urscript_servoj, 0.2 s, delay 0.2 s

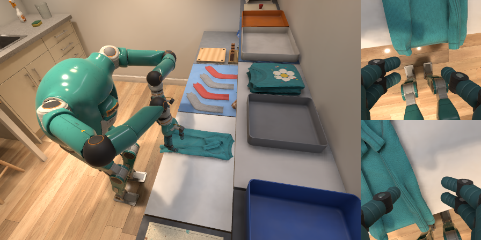R joints 113 57 -85 111 -102 77 11, 520 -103 123, 27 -1 -96, -32 -94 -8, 52, tips 0 -35 145, 12 34 147, -12 34 147. L joints 91 48 -56 124 -101 95 -8, 403 43 123, 7 -14 -99, -17 -98 12, 52, tips 0 35 145, 12 -34 147, -12 -34 146. Torso joints 401. Base. Camera 711 -667 877, -20 67 -71, 97 21 -7
servoj([1.9636, 0.9992, -1.4862, 1.9425, -1.7747, 1.3388, 0.1875]) # right
rq_move(149) # right
set_thumb([0.000, -0.035, 0.145]) # right
set_index([0.012, 0.034, 0.147]) # right
set_middle([-0.012, 0.034, 0.147]) # right
servoj([1.5823, 0.8328, -0.9855, 2.1570, -1.7617, 1.6556, -0.1313]) # left
rq_move(150) # left
set_thumb([0.000, 0.035, 0.145]) # left
set_index([0.012, -0.034, 0.147]) # left
set_middle([-0.012, -0.034, 0.146]) # left
set_torso([0.401])
set_base([0.000, 0.000, 0.0000])

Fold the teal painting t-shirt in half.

servoj([1.9087, 1.0618, -1.4428, 2.0105, -1.7827, 1.2594, 0.3312]) # right
rq_move(148) # right
set_thumb([0.000, -0.036, 0.146]) # right
servoj([1.4818, 0.9144, -0.9128, 2.2028, -1.7722, 1.5632, -0.0025]) # left
rq_move(149) # left
set_thumb([0.000, 0.036, 0.145]) # left
set_middle([-0.012, -0.035, 0.146]) # left
set_base([0.000, 0.000, 0.0001])
